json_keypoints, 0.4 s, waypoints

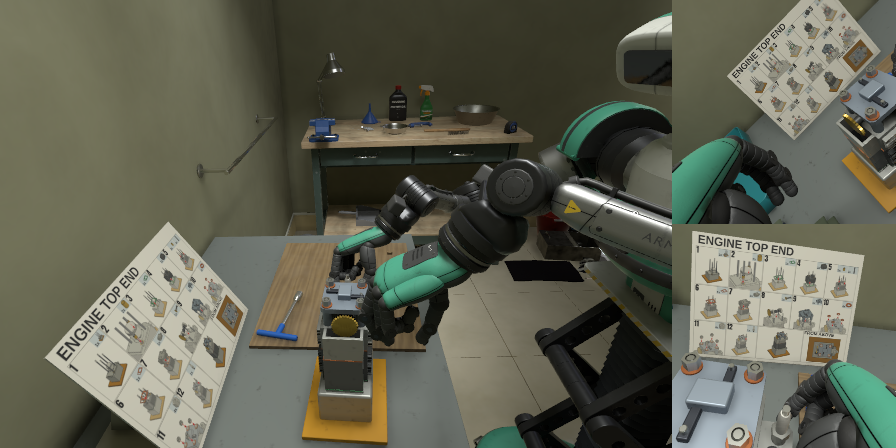R 583 15 200, 12 45 -89, 96 -28 -1, 10, tips 15 30 124, 15 66 126, 7 43 73, -9 40 65, -21 39 59. L 508 248 314, -2 0 -100, -99 17 2, 24, tips 15 -28 124, 24 -66 125, 6 -67 125, -10 -40 66, -21 -39 59. Base. Camera 562 617 646, 6 -89 -44, -100 -5 -4
{"right": {"points": [568.3, -38.2, 306.6, 568.4, 19.4, 200.3, 597.0, 11.1, 200.0], "thumb": [14.7, 29.7, 124.0], "index": [15.0, 65.8, 125.8], "middle": [6.7, 43.3, 73.4], "ring": [-9.2, 40.0, 65.5], "little": [-21.5, 39.4, 59.1]}, "left": {"points": [510.4, 247.9, 434.2, 486.5, 251.9, 314.7, 529.5, 244.5, 313.8], "thumb": [14.8, -27.6, 124.1], "index": [23.9, -65.8, 125.0], "middle": [6.0, -66.6, 124.8], "ring": [-9.8, -40.4, 66.2], "little": [-21.1, -39.2, 59.3]}, "base": [0.0, 0.0, 0.000]}

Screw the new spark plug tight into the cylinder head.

{"right": {"points": [608.9, -38.3, 308.5, 571.7, 7.5, 202.9, 599.8, 19.9, 202.8], "thumb": [14.7, 28.7, 124.0], "index": [15.0, 65.8, 124.8], "middle": [6.7, 43.3, 74.4], "little": [-21.4, 39.4, 59.2]}, "left": {"points": [511.2, 247.9, 434.0, 487.4, 252.0, 314.5, 530.0, 244.7, 313.6], "thumb": [15.0, -27.4, 123.9], "ring": [-9.9, -40.6, 66.2], "little": [-20.8, -39.2, 59.3]}, "base": [-0.1, 0.3, 0.000]}
